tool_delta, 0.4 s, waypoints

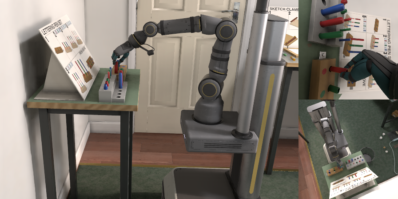R -133 391 1431, -36 81 46, -82 -4 -57, 4, tips 13 26 105, 13 49 106, 6 38 54. Base. Camera 472, 1 37 93, 100 -4 0

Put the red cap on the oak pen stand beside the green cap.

R512499517500500500496t501510497i501490497m500500500
